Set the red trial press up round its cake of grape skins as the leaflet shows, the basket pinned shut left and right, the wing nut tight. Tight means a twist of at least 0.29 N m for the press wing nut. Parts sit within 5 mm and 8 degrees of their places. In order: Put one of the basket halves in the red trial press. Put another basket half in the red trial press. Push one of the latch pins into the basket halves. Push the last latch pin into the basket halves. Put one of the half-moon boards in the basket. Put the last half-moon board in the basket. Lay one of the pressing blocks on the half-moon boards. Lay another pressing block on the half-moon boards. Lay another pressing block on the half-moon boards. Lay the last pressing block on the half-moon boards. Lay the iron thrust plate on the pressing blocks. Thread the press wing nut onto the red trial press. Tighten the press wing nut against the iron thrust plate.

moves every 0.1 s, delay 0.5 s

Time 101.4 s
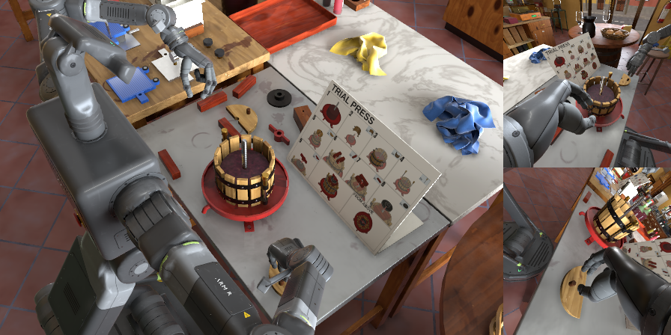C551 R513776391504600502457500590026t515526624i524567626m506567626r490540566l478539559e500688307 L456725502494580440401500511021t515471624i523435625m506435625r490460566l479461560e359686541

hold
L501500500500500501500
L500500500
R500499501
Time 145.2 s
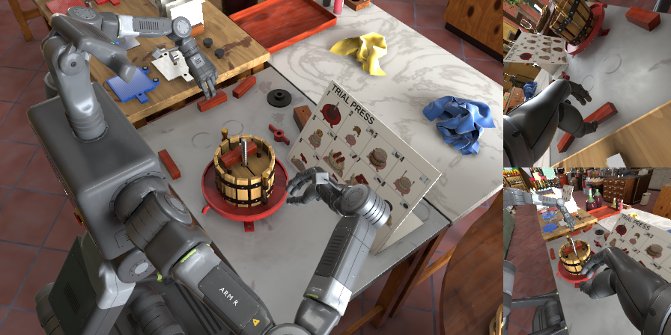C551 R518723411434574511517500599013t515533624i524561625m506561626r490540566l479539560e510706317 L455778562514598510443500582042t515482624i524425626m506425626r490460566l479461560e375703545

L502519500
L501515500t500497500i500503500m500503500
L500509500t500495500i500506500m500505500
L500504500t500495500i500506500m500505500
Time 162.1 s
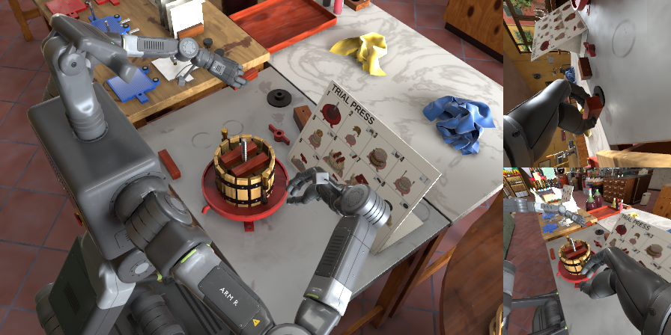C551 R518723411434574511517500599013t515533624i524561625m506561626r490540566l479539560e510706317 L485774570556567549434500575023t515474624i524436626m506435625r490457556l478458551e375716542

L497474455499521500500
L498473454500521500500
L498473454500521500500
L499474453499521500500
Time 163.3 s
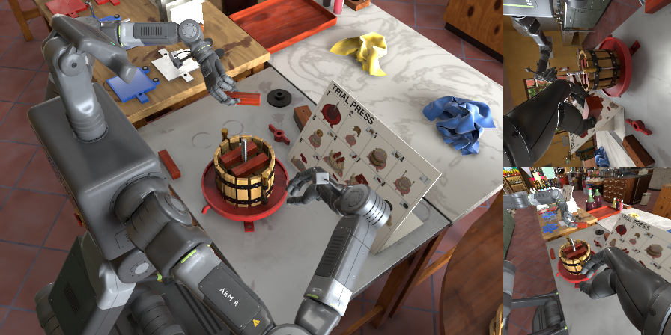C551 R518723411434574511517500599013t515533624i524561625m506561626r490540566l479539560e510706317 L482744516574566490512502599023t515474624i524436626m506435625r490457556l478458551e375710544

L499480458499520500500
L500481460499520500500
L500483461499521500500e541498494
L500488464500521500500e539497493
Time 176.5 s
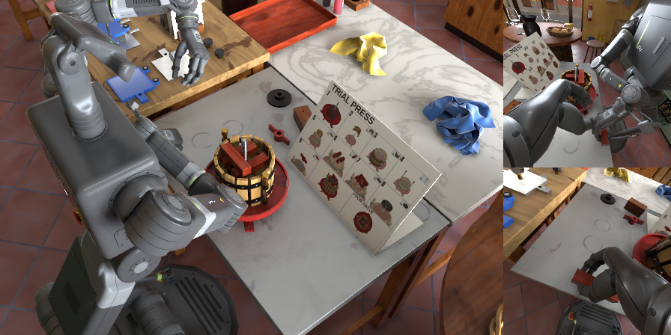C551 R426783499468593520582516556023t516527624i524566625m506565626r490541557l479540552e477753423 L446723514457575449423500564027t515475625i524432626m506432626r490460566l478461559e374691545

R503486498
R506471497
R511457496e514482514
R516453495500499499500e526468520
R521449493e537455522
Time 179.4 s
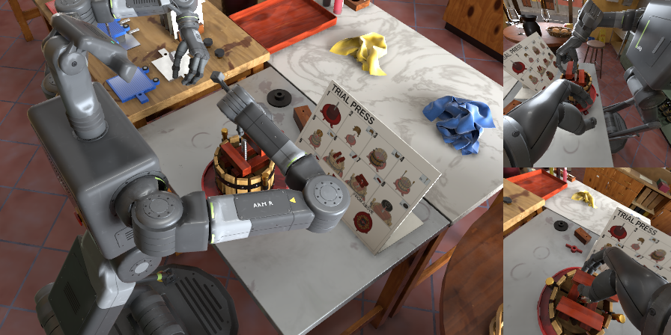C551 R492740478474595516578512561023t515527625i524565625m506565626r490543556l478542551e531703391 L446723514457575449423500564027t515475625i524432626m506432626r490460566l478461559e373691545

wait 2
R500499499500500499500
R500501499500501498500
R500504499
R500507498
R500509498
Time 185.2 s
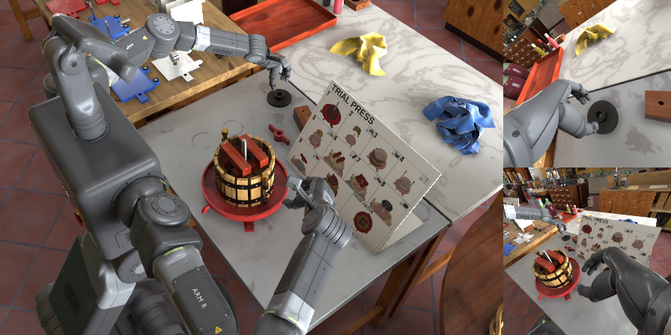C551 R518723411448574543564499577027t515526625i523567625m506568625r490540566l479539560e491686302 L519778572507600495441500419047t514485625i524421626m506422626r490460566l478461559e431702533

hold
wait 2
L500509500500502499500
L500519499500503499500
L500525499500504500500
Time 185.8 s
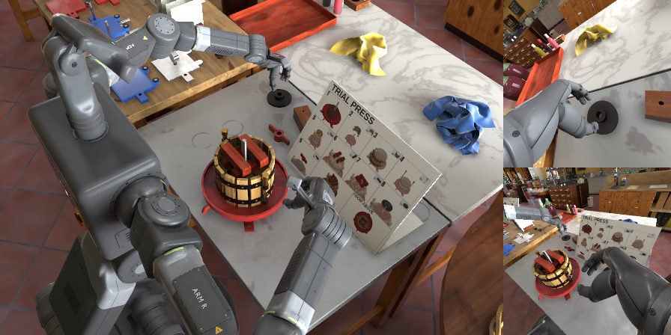C551 R518723411448574543564500577027t515526625i523567625m506568625r490540566l479539560e492686302 L519779573507600495441500419047t514485625i524421626m506422626r490460566l478461559e431702533

L500523500500503500500
L500520500
L500515499t501495500i500504500m500504500
L500508500t501493500i500506500m500506500
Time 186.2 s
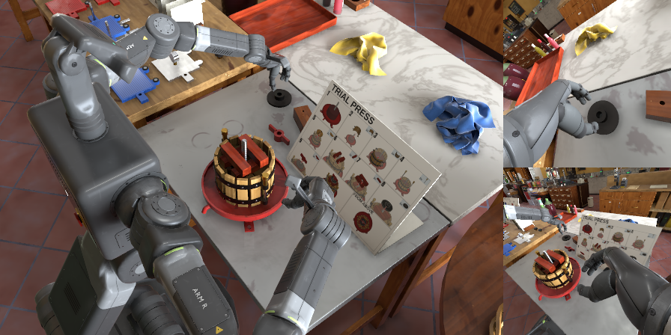C551 R518723411448574543564499577027t515526625i523567625m506568625r490540566l479539560e492686302 L519780573507600495440500420047t514485625i524421626m506422626r490460566l478461559e431703533

R498499500 L500504500t500493500i500507500m500506500
Lt500495500i500507500m500506500
Lt500496500i500507500m500506500
Lt500501500i500507500m500506500
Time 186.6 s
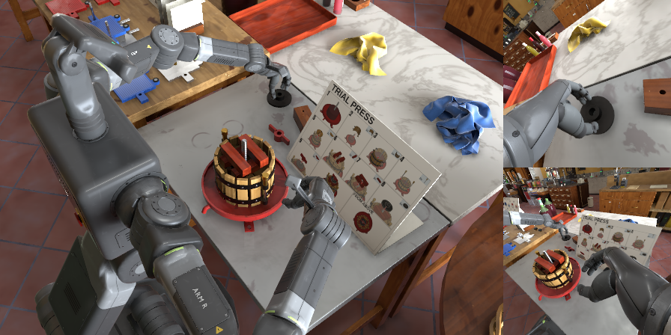C551 R518723411448574543564500577027t515526625i523567625m506568625r490540566l479539560e492686302 L519789572507600494437500422047t514485625i524421626m506422626r490460566l478461559e433710530

Li500508499m500501499
Lt500493498i499504498m500503498
Lt501485497i499504498m500505498r500500497l501500498
L498499500t501485497
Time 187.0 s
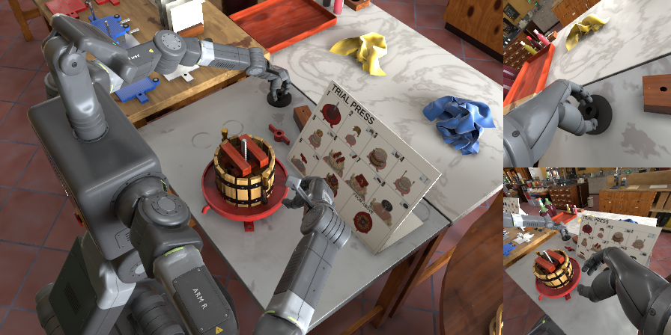C551 R518723411448574543564499577027t515526625i523567625m506568625r490540566l479539560e492686302 L520792572507600495437500422033t515477625i524429626m506429626r490460566l478461559e434712528

Li499505499r500500497l501499497
Lm500505498r500500497
Li499506499m500506498l500500498
L499498501r500500497l500500498
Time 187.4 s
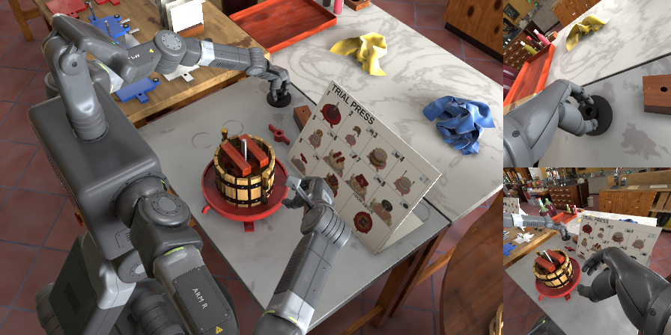C551 R518723411448574543564500577027t515526625i523567625m506568625r490540566l479539560e492686302 L520792572507600495437500422029t515478625i524435626m506433625r490460566l478461559e434712528

L499496501l500500498
L499494500t501486497i499506498r500500497l500499498
L499491500t501485497i499507498m499507498l500499498
L499486500t501484496m499508497r499499498l500499498
L499483500t501484496i499508498l500499498
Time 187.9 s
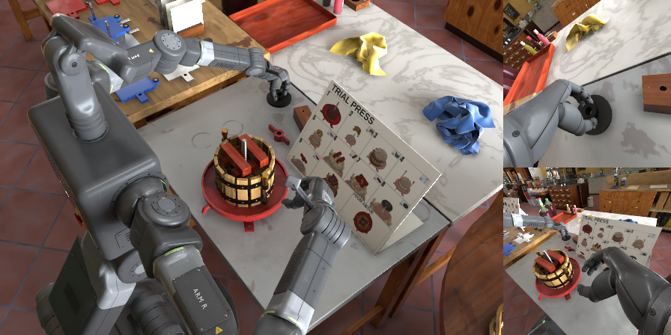C551 R518723411448574543564499577027t515526625i523567625m506568625r490540566l479539560e492686302 L520792572507600495437500422028t515476624i524434626m506433625r490460561l479460556e434712528

L499479500r500499499e496484507
L499480500r500499499e496485506
L499485500e497490504
Le499496501
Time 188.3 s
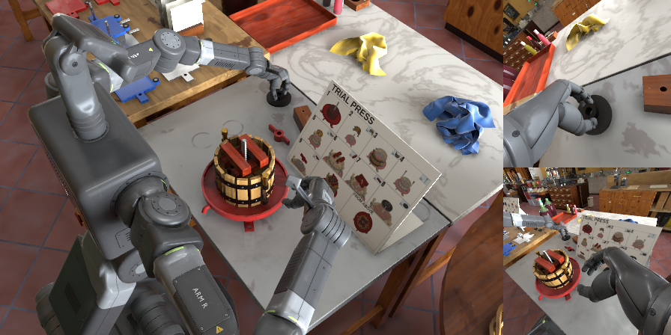C551 R518723411448574543564500577027t515526625i523567625m506568625r490540566l479539560e492686302 L519791572507600495437500422027t515476624i524434626m506433625r491460558l479459553e433711529

Lr500499499
hold
hold
hold
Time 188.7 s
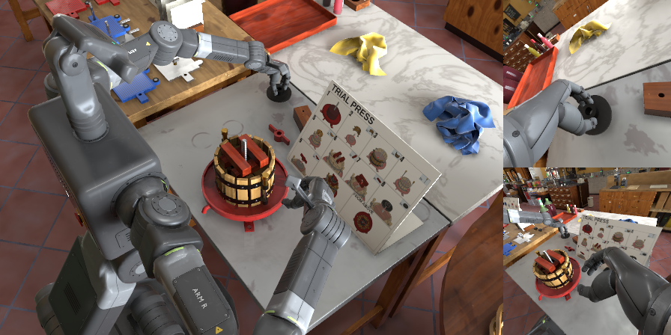C551 R518723411448574543564500577027t515526625i523567625m506568625r490540566l479539560e491687302 L519785573507600495437500422027t515475624i525434626m506433625r490458557l478458551e432706531

hold
hold
hold
L499496500
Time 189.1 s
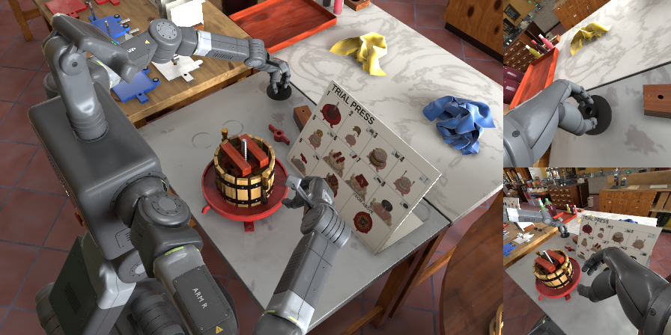C551 R518723411448574543564500577027t515526625i523567625m506568625r490540566l479539560e492686302 L520784572507600495437500422027t515475624i525434626m506433625r490457556l478458551e432705532

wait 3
L497485496500502499500
L496472491500505499500
L494458485500508499500
L492455478500510500500e477466514
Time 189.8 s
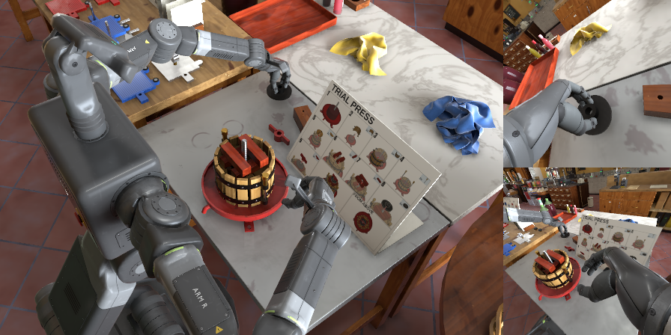C551 R518723411448574543564500577027t515526625i523567625m506568625r490540566l479539560e491686302 L520783572507600495437500422027t515475624i525434626m506433625r490457556l478458551e432705532

L490452471500512500500
L489454466500514500500m500509496
L488455462499515500500
L488457459499515500500
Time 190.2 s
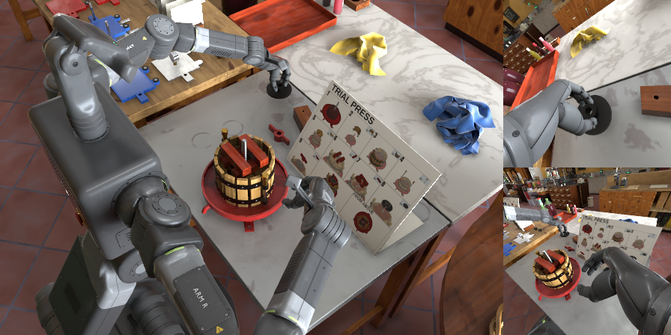C551 R518723411448574543564500577027t515526625i523567625m506568625r490540566l479539560e491686302 L519779571507600495435501424027t515475624i525434626m506433625r490457556l478458551e429702534

L487459456499515501500e479475504
L486462454500516500500e482478503
L485465453500516500500e482480502
L485466451499517500500
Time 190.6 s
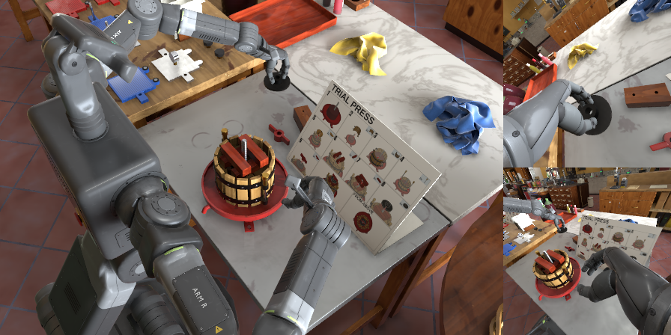C551 R518723411448574543564499577027t515526625i523567625m506568625r490540566l479539560e491686302 L516762561507600494424501435027t515475624i525434626m506433625r490457556l478458551e419689539

L485471451499516501500
R499499500 L485472449499517500500
L485474449499517500500
L484476446499518500500e495488498
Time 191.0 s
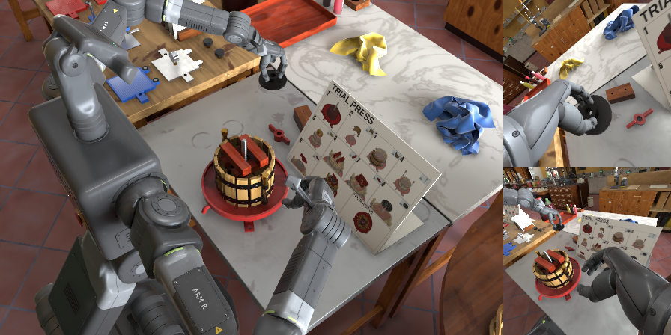C551 R518723411448574543564500577027t515526625i523567625m506568625r490540566l479539560e492687302 L511747545505600493413501451026t515476624i525434625m506433625r490457556l478458551e410680542

L484479446500518500500e498487497
L484482446500518500500e501490497
L484485445499518500500e504490496
L484487445499518500500
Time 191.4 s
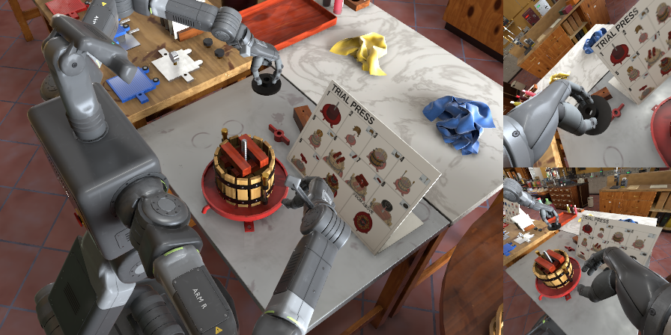C551 R518723411448574543564500577027t515526625i523567625m506568625r490540566l479539560e492687302 L506736526504600492404501471026t515476624i525434625m506433625r490457556l478458551e405675542

L484491445499519501500
L484495447499520501500
L486499450499520500500
L487504456499518500500
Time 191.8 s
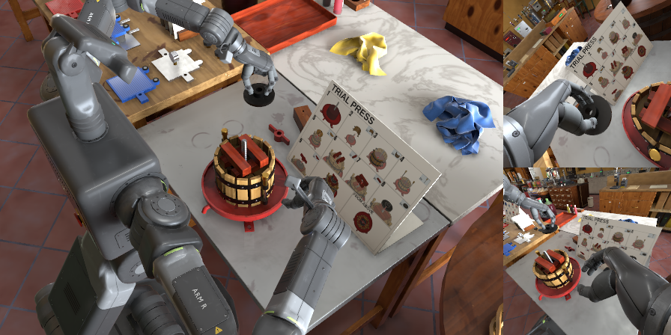C551 R518723411448574543564499577027t515526625i523567625m506568625r490540566l479539560e492686302 L500728505502600491400502495026t515476624i525434625m506433625r490457556l478458551e403671541

L490510467499514500500e515502496
L492513478499511500500e512504497
L495510488
hold
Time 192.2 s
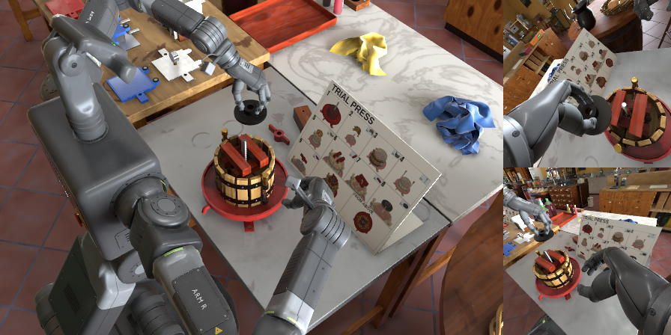C551 R518723411448574543564499577027t515526625i523567625m506568625r490540566l479539560e492686302 L493725483499600491402501520026t515476624i525434625m506433625r490457556l478458551e407668540

hold
hold
hold
hold
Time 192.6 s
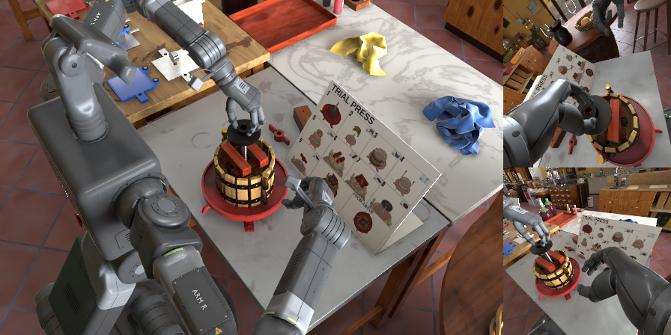C551 R518723411448574543564499577027t515526625i523567625m506568625r490540566l479539560e492686302 L489728469497600491408501540026t515476624i525434625m506433625r490457556l478458551e413669538

hold
hold
hold
L500498502
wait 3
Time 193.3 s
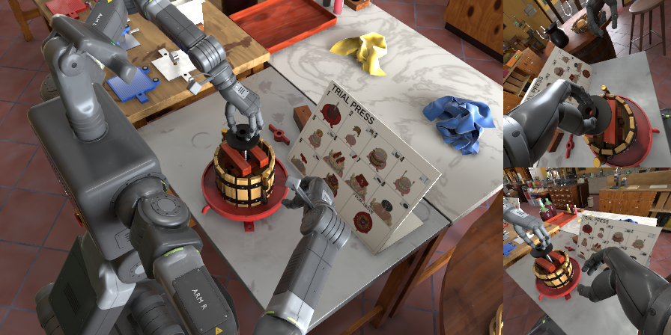C551 R518723411448574543564499577027t515526625i523567625m506568625r490540566l479539560e492686302 L489730468497599490409501542026t515476624i525434625m506433625r490457556l478458551e414670538

L501499501500501500500
L502500502500501501500
L502502501
L500504501
L499505500
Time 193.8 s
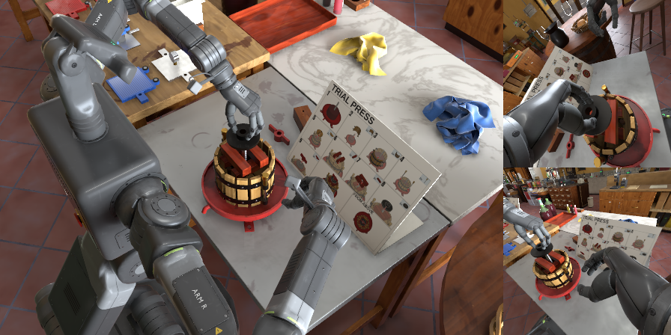C551 R518723411448574543564499577027t515526625i523567625m506568625r490540566l479539560e492686302 L489730468497599490409501542026t515476624i525434625m506433625r490457556l478458551e413670538

L499505501
L499505501
L499506501
L499508500
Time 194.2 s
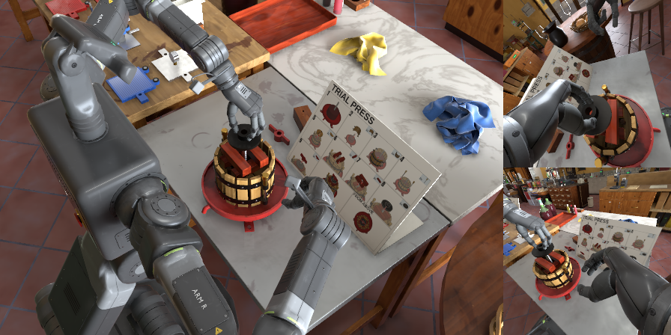C551 R518723411448574543564499577027t515526625i523567625m506568625r490540566l479539560e492686302 L490731468496599490409501542026t515476624i525434625m506433625r490457556l478458551e414670538

L499511500
L499513501
L499514501
L499512501
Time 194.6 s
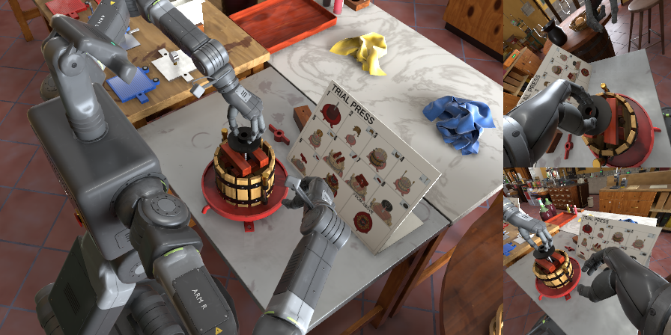C551 R518723411448574543564499577027t515526625i523567625m506568625r490540566l479539560e492686302 L490734468496599490409501542026t515476624i525434625m506433625r490457556l478458551e415672538

L499510500e503502499
L499507501
L499504501
hold
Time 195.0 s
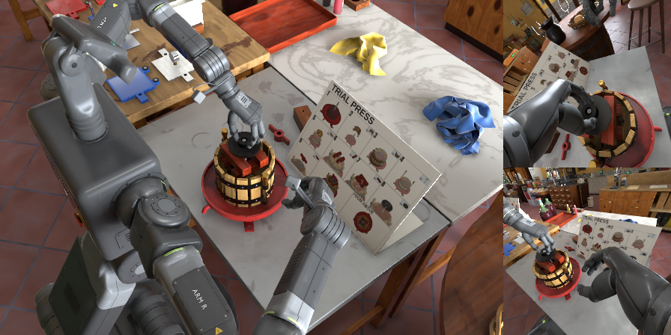C551 R518723411448574543564499577027t515526625i523567625m506568625r490540566l479539560e492686302 L490739468496599490409500542026t515476624i525434625m506433625r490457556l478458551e416674539

L499499501
hold
hold
L499500500t501492498i499504499m501505498
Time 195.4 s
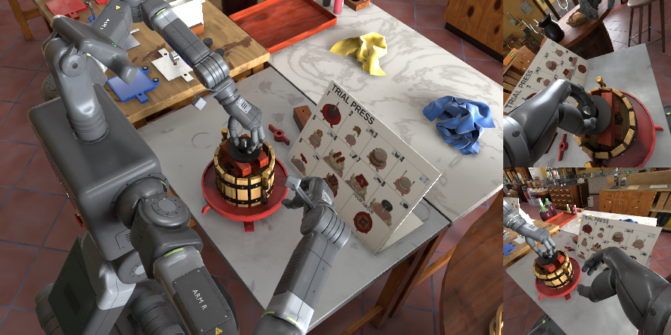C551 R518723411448574543564499577027t515526625i523567625m506568625r490540566l479539560e492687302 L490743468496599490409500542026t515476624i525434625m506433625r490457556l478458551e417676539

Lt499500500i500501500m500501500
L499499501t500501500i500499500m500499500
L499499501t500501500i500498500m499498500
Lt500501500i500497500m500498500
L499497501t500502500i500497500m500497500
L500486501t500503500i500497500m500497500
L501476503499498500500t500502500i500496500r500501502l500501501
L504478512498492501500t500501500m500498500r500503503l501503503
L507488523497486502500t500499500i499498500r500502506l500501504
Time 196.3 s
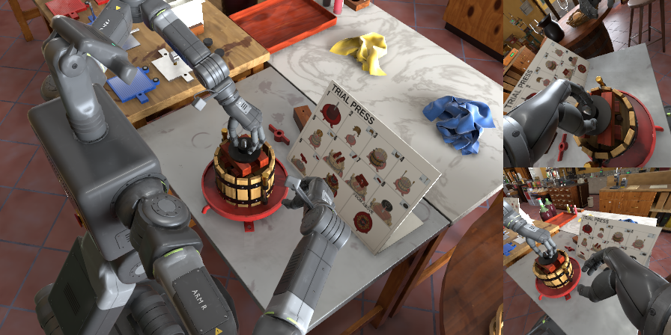C551 R518723411448574543564499577027t515526625i523567625m506568625r490540566l479539560e491687302 L490744468496599490409501542031t515478625i525433626m505431625r490457556l478458551e417677539

R499499501499500500500 L511501531496482502500m501499500r500501504l500501503
L513512536496480501500t500501500i499498500m501498500r500500503e490505505
L514520538496481501500t500504500i500496500m500496500r500500502l500500503
L515523539496481500500m500496500r500500502
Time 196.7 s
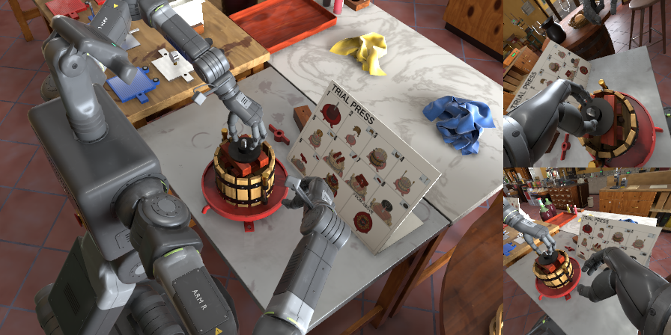C551 R518723411448574543564499577027t515526625i523567625m506568625r490540566l479539560e492687302 L491738469496599489409501541037t515480625i525428626m506428625r490458557l478459552e416675539

L515525540496481500500r500500502l500499503
L514526540496481500500r500500502l501500502
L514527541496481500500r500500502
L514529541496480499500
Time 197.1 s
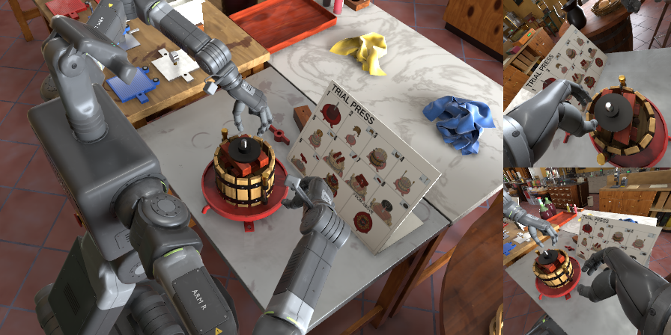C551 R518723411448574543564500577027t515526625i523567625m506568625r490540566l479539560e492687302 L495739480497599484402500518039t515480625i524426626m506426625r490460562l478461555e412675540

L515530541497480499500l500501501
L515529539497481498500e504519500
L515529538497481498500e505519499
L514530537496480498500e504521499
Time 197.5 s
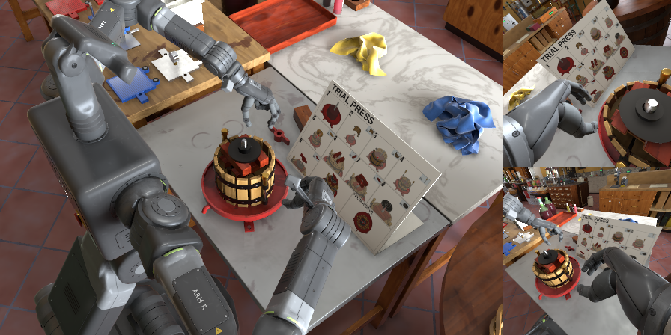C551 R518723411448574543564500577027t515526625i523567625m506568625r490540566l479539560e492687302 L501749495501597478400500492045t515483625i524423626m506423625r490460565l479460559e410681542

L513531534496481498500e505524498
L512532532497481498500e506525497
L510531523498484498500e509526495
L507529515498488498500e508523495
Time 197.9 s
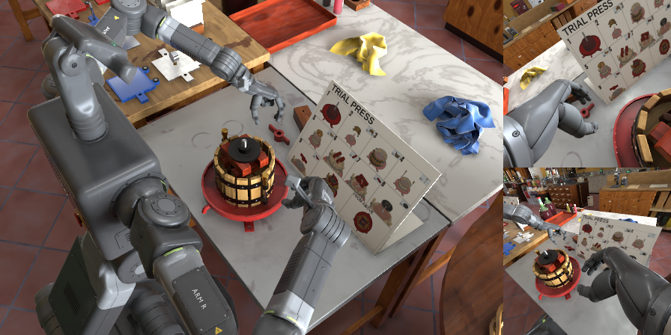C551 R518723411448574543564500577027t515526625i523567625m506568625r490540566l479539560e492687302 L508761511509596474406500467045t515484625i524423626m506423625r490460566l479461560e410689543

L504519507499493499500
hold
hold
hold
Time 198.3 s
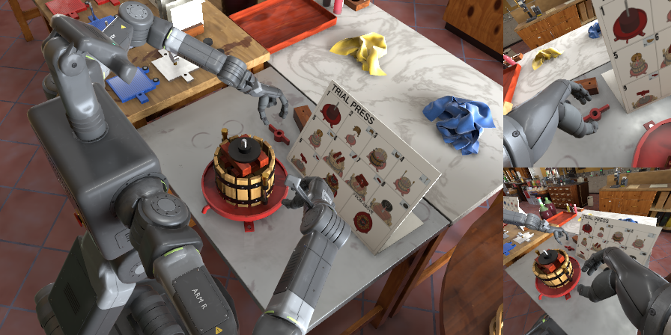C551 R518723411448574543564500577027t515526625i523567625m506568625r490540566l479539560e492687302 L513773524518594473417499444045t515484625i524423626m506423625r490460566l479461560e412698542

hold
L501509499
L502518497501501499500
L503524496
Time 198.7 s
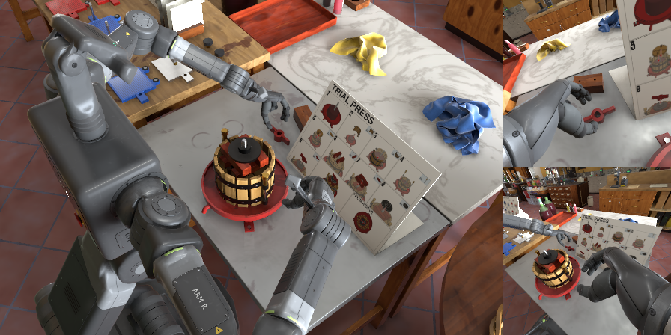C551 R518723411448574543564500577027t515526625i523567625m506568625r490540566l479539560e492687302 L515780526521594473423499437045t515484625i524423626m506423625r490460566l479461560e415704540

L502522497
L502519497
L501514498t500497500i500504500m500503500
L501508499t500495500i500506500m500505500
Lt500495500i500506500m500505500
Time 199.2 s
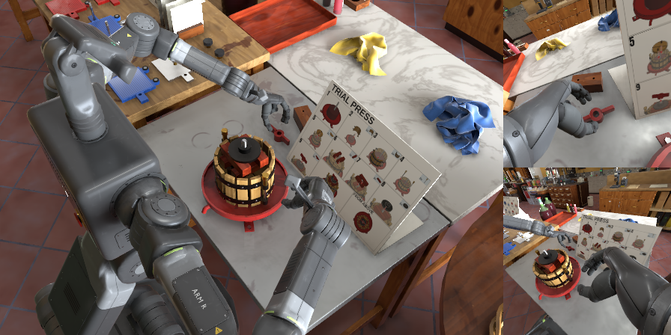C551 R518723411448574543564500577027t515526625i523567625m506568625r490540566l479539560e492687302 L516783526521594473422500437045t515484625i524423626m506423625r490460566l479461560e416707540

L499501500t500495500i500506500m500505500
Lt500495500i500506500m500505500
Lt500495500i500506500m500505500
Lt500495500i500502500m500505500
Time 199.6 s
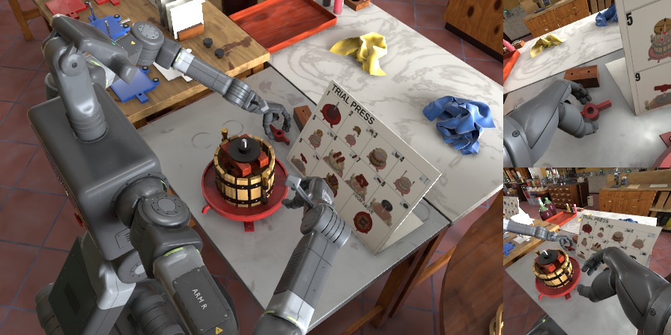C551 R518723411448574543564500577027t515526625i523567625m506568625r490540566l479539560e492687302 L517791525522594474422500437044t515483625i524424626m506423625r490460566l479461560e417712538

Lt500500499m500505500
Lt501494499i499505499m500502499l500500499
Lt501489497i499508498m500504498r500499498l501500497
Lt501487497r500500497
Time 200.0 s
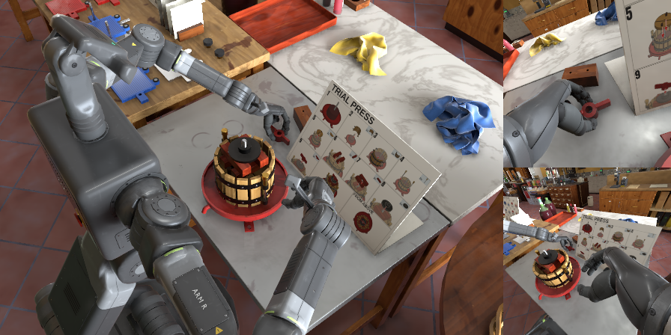C551 R518723411448574543564500577027t515526625i523567625m506568625r490540566l479539560e492687302 L517792524522594474422500437031t515477625i524432626m506430625r490460566l479461560e418713537

L499498501i499507498m500504498l501499497
L500496501r500500497l501500497
L500494501r500500497l500500498
L500491500i499508498m500505498r500500497l500500498
L499487500t502486497r500500497l500500498
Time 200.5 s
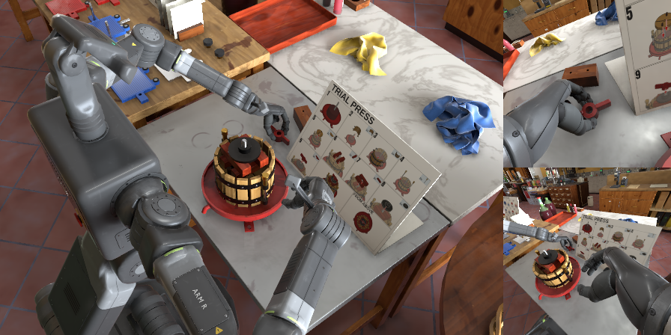C551 R518723411448574543564500577027t515526625i523567625m506568625r490540566l479539560e492687302 L517792524522594474422501437027t515476625i524434626m506433625r490460565l479461559e418713537

L499484500t502485496i499509497m500506498l500499498e499488503
L499481501t502484496r499499498l500499498
L499482501
L499487500i498509498r500499498l500499499
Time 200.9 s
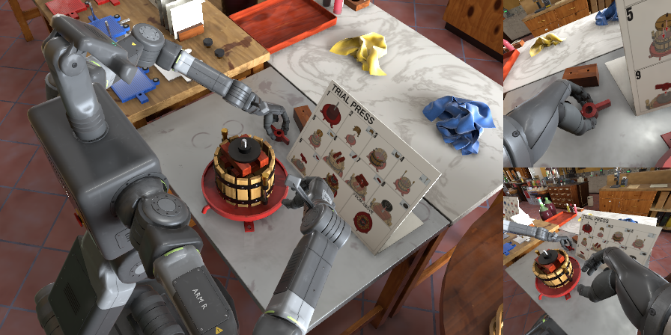C551 R518723411448574543564500577027t515526625i523567625m506568625r490540566l479539560e492687302 L517792524522594474422500437026t514475624i524434626m506433625r491460561l479461555e418713538

Lr500499499l500499499
L499498500
hold
Lr500499499
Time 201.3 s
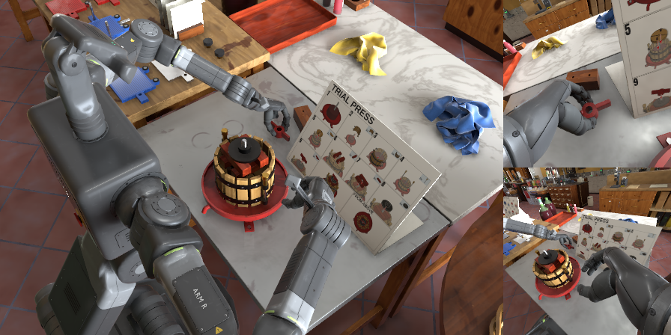C551 R518723411448574543564500577027t515526625i523567625m506568625r490540566l479539560e492686302 L517786524522594474422501437026t514475624i525434625m507433625r490460558l479460553e417709539

hold
hold
hold
hold
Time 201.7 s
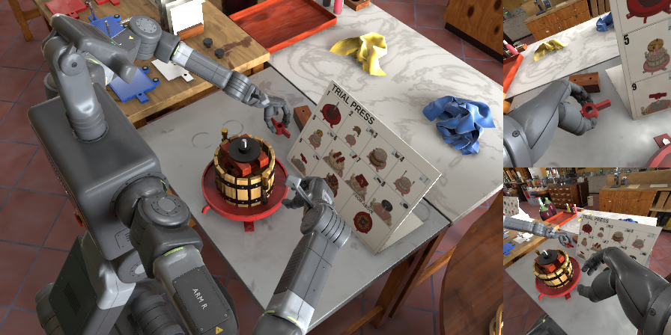C551 R518723411448574543564500577027t515526625i523567625m506568625r490540566l479539560e492686302 L517784524522594474422501437026t514475624i524434626m507433625r490459557l478459551e417707539

L499498500
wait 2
L497485497500502500500
L495472492500505500500
L492460486500508500500
L489457479499510500500t503484496r499499500l500499500e490471507
L486454473499513500500e490468506
L484454470500514500500e488470505
L483454466500515500500e487472504
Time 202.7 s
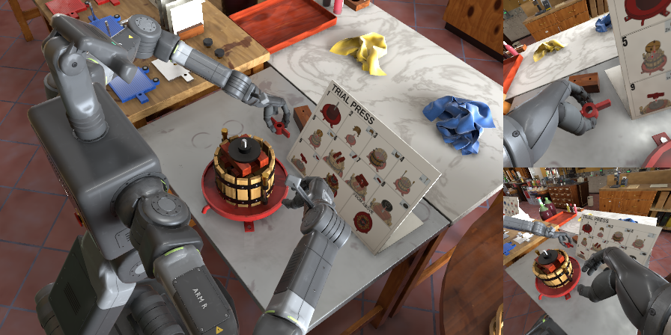C551 R518723411448574543564500577027t515526625i523567625m506568625r490540566l479539560e492686302 L517781523521594473421500439026t514475624i524434626m507433625r490458556l478459551e416707539

L482456465499515500500e490474502
L481459462499515501500e492476502
L481460462499516501500e492477500
L481462460500516500500e494477499
